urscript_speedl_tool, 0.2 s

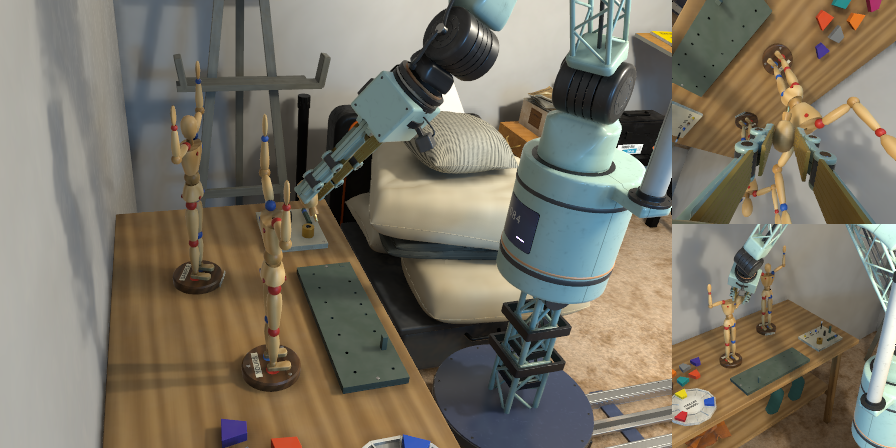R -3 478 944, -60 79 11, -51 -28 -81, 34. Camera 889, 3 50 86, 100 -7 0

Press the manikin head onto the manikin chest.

speedl(in_tool([-0.057, 0.060, -0.044, -0.16, -0.48, -0.45]), a=5)
rq_move(255)
